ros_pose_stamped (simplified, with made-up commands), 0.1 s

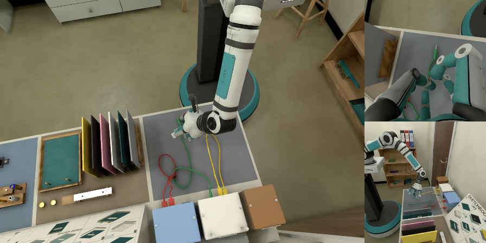R 509 -361 88, -40 -43 -80, 56 58 -59, 36, tips 0 21 118, 26 -8 108, 17 23 147, -17 23 146, -26 -8 108. Base. Camera 867 -400 927, -40 4 -91, 19 98 -4
pose: {position: {x: 0.5093, y: -0.3607, z: 0.0878}, orientation: {x: -0.354, y: -0.882, z: 0.291, w: 0.112}}
gripper: {position: 0.0361}
thumb: {thumb_x: 0.0000, thumb_y: 0.0213, thumb_z: 0.1179}
index: {index_x: 0.0256, index_y: -0.0083, index_z: 0.1082}
middle: {middle_x: 0.0171, middle_y: 0.0229, middle_z: 0.1466}
ring: {ring_x: -0.0168, ring_y: 0.0228, ring_z: 0.1463}
little: {little_x: -0.0260, little_y: -0.0080, little_z: 0.1081}
base: {forward: 0.0000, left: 0.0000, turn_left: 0.000}

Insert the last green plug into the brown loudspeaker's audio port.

pose: {position: {x: 0.4988, y: -0.3649, z: 0.0839}, orientation: {x: -0.427, y: -0.850, z: 0.279, w: 0.133}}
gripper: {position: 0.0366}
thumb: {thumb_x: 0.0000, thumb_y: 0.0211, thumb_z: 0.1175}
index: {index_x: 0.0258, index_y: -0.0082, index_z: 0.1086}
middle: {middle_x: 0.0171, middle_y: 0.0231, middle_z: 0.1465}
ring: {ring_x: -0.0168, ring_y: 0.0229, ring_z: 0.1463}
little: {little_x: -0.0261, little_y: -0.0080, little_z: 0.1080}
